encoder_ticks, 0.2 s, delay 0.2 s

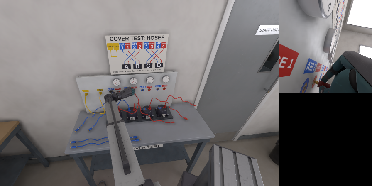R joints 45 81 224 88 79 -61, 429 -697 1073, -28 -78 -55, -57 -33 75, 0, tips 12 39 121, 16 60 122, 7 33 78, -8 29 71, -17 28 71. Torso joints 699. Base. Head -64 35. Camera -9 91 1696, 35 -74 -58, -90 -43 0
2565,2975,224,3046,2952,1357,0,12,39,121,16,60,122,7,33,78,-8,29,71,-17,28,71,699,0,0,2048,1316,2449

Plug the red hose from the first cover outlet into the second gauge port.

2566,2976,230,3045,2949,1356,0,17,52,116,18,48,119,7,33,79,-8,29,70,-17,28,71,699,0,0,2048,1316,2449
